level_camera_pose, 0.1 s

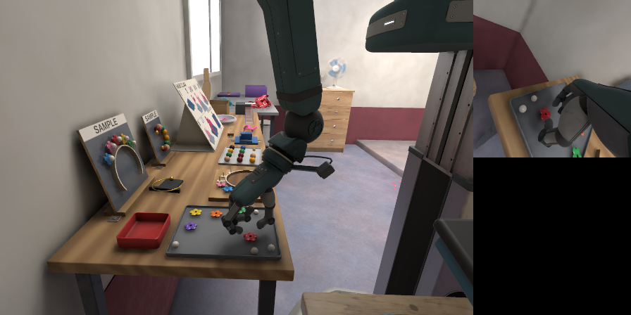R 29 309 426, -2 100 -1, -91 -2 -41, 18, tips 17 24 106, 17 70 108, 6 43 74. Base. Camera 327, 0 34 94, 100 -1 0
R507577357498600499409498459018t500500500i500500500m500500500 B500500500

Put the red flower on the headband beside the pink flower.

R507581356498600499409498459018i500499499
